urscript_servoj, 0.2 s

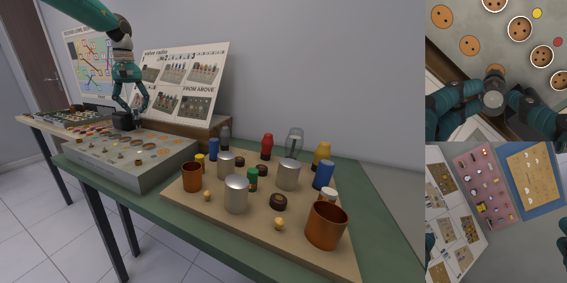R joints -27 111 70 116 -58 105 132, 297 -365 334, 0 1 -100, 0 100 1, 126, tips 0 -75 146, 12 74 147, -12 74 147. L joints 69 112 -82 80 -65 70 136, 327 667 127, 1 0 -100, -91 42 -1, 22, tips 0 19 144, 12 -21 146, -12 -20 145. Torso joints 467. Base. Head 49 23. Camera 169 70 236, 61 69 -39, 75 -66 0
servoj([-0.4653, 1.9369, 1.2199, 2.0218, -1.0144, 1.8392, 2.3045]) # right
rq_move(0) # right
set_thumb([0.000, -0.075, 0.146]) # right
set_index([0.012, 0.074, 0.147]) # right
set_middle([-0.012, 0.074, 0.147]) # right
servoj([1.2037, 1.9563, -1.4385, 1.3973, -1.1364, 1.2193, 2.3694]) # left
rq_move(210) # left
set_thumb([0.000, 0.019, 0.144]) # left
set_index([0.012, -0.021, 0.146]) # left
set_middle([-0.012, -0.020, 0.145]) # left
set_torso([0.467])
set_base([0.000, 0.000, 0.0000])
set_head([0.8494, 0.3997])

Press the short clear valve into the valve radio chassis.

servoj([1.1926, 1.9496, -1.4459, 1.3968, -1.1324, 1.2008, 2.3667]) # left
rq_move(240) # left
set_thumb([0.000, -0.010, 0.129]) # left
set_index([0.012, 0.004, 0.136]) # left
set_middle([-0.012, 0.003, 0.136]) # left
